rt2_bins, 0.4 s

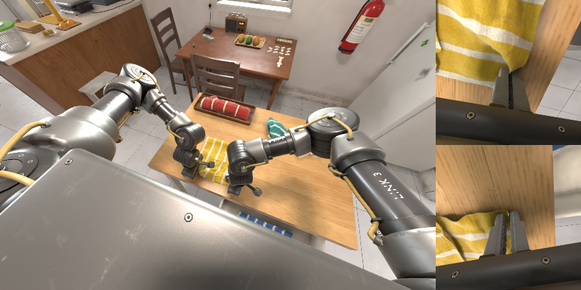R 331 25 854, 12 1 -99, -99 0 -12, 8. L 328 223 853, 11 0 -99, -99 0 -11, 3. Base. Camera 113 26 1520, 50 20 -84, 37 -93 0

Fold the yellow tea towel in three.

0 131 128 128 128 124 128 237 130 127 128 128 124 128 253 128 128 128
